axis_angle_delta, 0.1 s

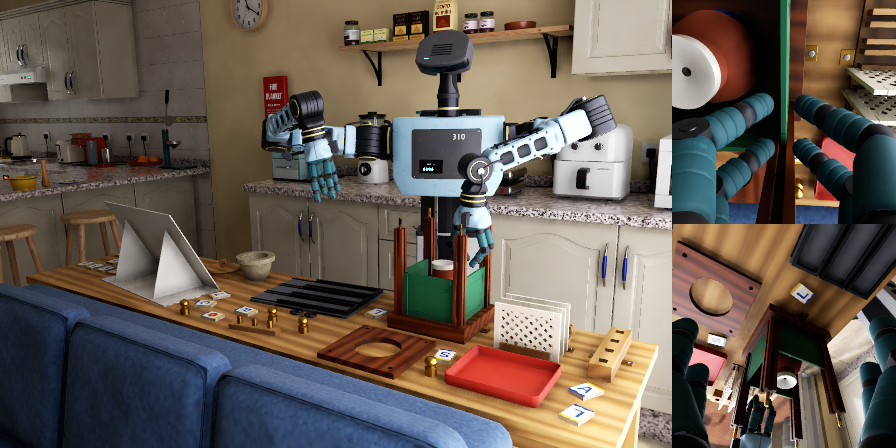R 409 -275 340, -3 21 -98, -99 -16 0, 112, tips 19 -66 131, 19 66 131, -19 66 131, -19 -66 131. L 421 81 183, -5 -3 -100, 35 93 -5, 13, tips 18 14 130, 19 -15 131, -19 -15 131, -19 14 131. Base. Camera 1811 119 556, -95 -25 -20, -25 97 -2

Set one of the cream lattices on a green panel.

right position: 0.0 0.0 0.0; thumb: 0.0 0.0 0.0; index: 0.0 0.0 0.0; ring: 0.0 0.0 0.0
left position: 0.6 1.8 2.4; rotation: 0.02 -0.04 -1.00 14.0; gripper: 1.3; thumb: 0.0 0.1 0.1; index: 0.0 0.0 0.0; middle: 0.0 0.0 0.0; ring: 0.0 0.0 0.0
